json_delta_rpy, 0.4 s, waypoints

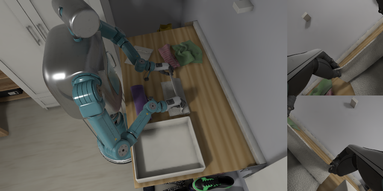R 478 -165 879, 52 5 -85, 85 9 52, 0, tips 15 36 125, 21 49 125, 5 47 125. L 481 85 879, 53 -4 -85, -85 8 -53, 0, tips 15 -37 126, 22 -53 126, 5 -49 126. Base. Camera 252 -715 1915, 2 55 -84, 98 -19 -11

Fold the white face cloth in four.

{"right": {"position": {"x": 25.9, "y": -0.3, "z": 12.8}, "rotation": {"roll": 0.1, "pitch": 1.1, "yaw": 0.0}, "thumb": {"thumb_x": 2.2, "thumb_y": 28.6, "thumb_z": -11.5}, "index": {"index_x": -1.7, "index_y": -15.9, "index_z": -6.6}, "middle": {"middle_x": -0.5, "middle_y": -6.7, "middle_z": -3.6}}, "left": {"position": {"x": 24.4, "y": 0.1, "z": 12.7}, "rotation": {"roll": 0.2, "pitch": 1.3, "yaw": 0.0}, "thumb": {"thumb_x": 3.3, "thumb_y": -29.0, "thumb_z": -12.0}, "index": {"index_x": -3.3, "index_y": 19.8, "index_z": -9.1}, "middle": {"middle_x": -0.4, "middle_y": 7.7, "middle_z": -4.2}}, "base": {"forward": -0.1, "left": 0.0, "turn_left": 0.0}}
